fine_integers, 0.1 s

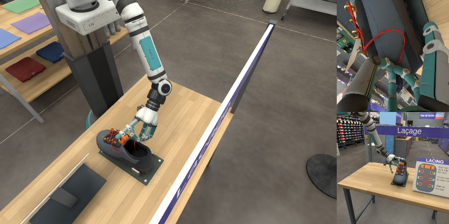R 671 -273 134, 12 -80 -59, 99 15 0, 0, tips 0 -7 135, 98 -32 141, 5 4 136, -6 5 135, -100 -32 140. Base. Camera 1028 -482 849, -39 46 -80, 76 65 0
67092,-27326,13430,15060,17587,-7731,0,0,-676,13483,9790,-3188,14056,523,447,13575,-556,497,13516,-9994,-3244,13991,0,0,0

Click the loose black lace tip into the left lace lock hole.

66903,-27155,13736,15097,17583,-7750,16,0,34,12928,9131,-2985,14409,-65,-32,13140,-46,-4,13080,-9830,-3216,14080,-1,-5,-3
